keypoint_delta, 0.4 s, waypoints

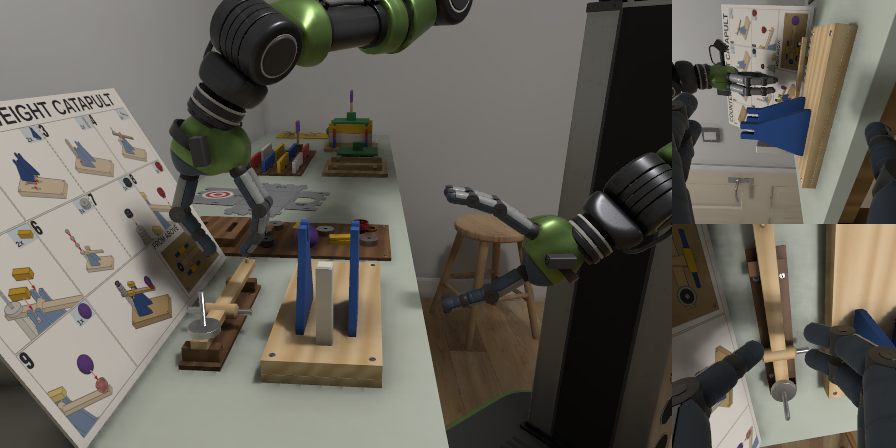R -129 211 573, 11 99 0, 99 -11 -7, 31, tips 0 -25 145, 12 24 147, -12 24 147. L 151 231 596, -100 4 7, 4 100 0, 126, tips 0 75 145, 12 -74 147, -12 -74 147. Base. Camera 1069, 0 31 95, 100 0 0

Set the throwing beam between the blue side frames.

R498531505494501500503500498t500500500i500501500m500500500 L500500500 B500500500
